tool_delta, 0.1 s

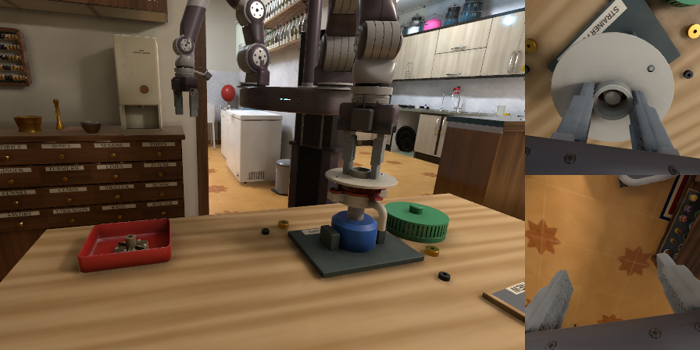R -277 79 1085, 0 100 0, 69 0 -72, 94. L 193 135 536, 0 100 0, 82 0 -57, 40. Base. Camera 305, 1 27 96, 100 -3 0

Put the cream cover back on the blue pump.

R500500500 L501499506500500500490 B500500500
